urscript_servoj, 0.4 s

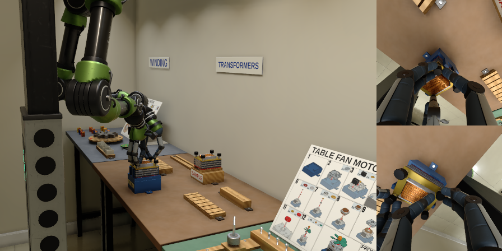R joints -54 -32 118 -10 -47 -160, 226 -31 949, -4 3 -100, -77 -64 1, 13, tips 0 -17 145, 12 12 147, -12 13 147. L joints -34 -23 112 14 -52 163, 306 32 948, -5 -3 -100, 67 -74 -1, 10, tips 0 14 145, 12 -12 147, -12 -14 148. Torso joints 833. Base. Camera -217 -1375 1340, 44 88 -17, 90 -44 2
servoj([-0.9437, -0.5586, 2.0521, -0.1670, -0.8233, -2.7980]) # right
rq_move(230) # right
set_thumb([0.000, -0.017, 0.145]) # right
set_index([0.012, 0.012, 0.147]) # right
set_middle([-0.012, 0.013, 0.147]) # right
servoj([-0.6018, -0.4016, 1.9572, 0.2394, -0.9029, 2.8429]) # left
rq_move(235) # left
set_thumb([0.000, 0.014, 0.145]) # left
set_index([0.012, -0.012, 0.147]) # left
set_middle([-0.012, -0.014, 0.148]) # left
set_torso([0.833])
set_base([0.000, 0.000, 0.0000])

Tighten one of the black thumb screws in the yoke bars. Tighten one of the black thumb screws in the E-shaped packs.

servoj([-1.1278, -0.5147, 2.0278, -0.5947, -1.1378, -1.9777]) # right
rq_move(255) # right
set_thumb([0.000, -0.007, 0.142]) # right
set_index([0.012, 0.003, 0.143]) # right
set_middle([-0.012, 0.006, 0.144]) # right
servoj([-0.4944, -0.3367, 1.9119, 0.5901, -1.2011, 2.1517]) # left
rq_move(255) # left
set_thumb([0.000, 0.007, 0.143]) # left
set_index([0.012, -0.005, 0.145]) # left
set_middle([-0.012, -0.007, 0.145]) # left
set_base([0.000, 0.000, -0.0002])
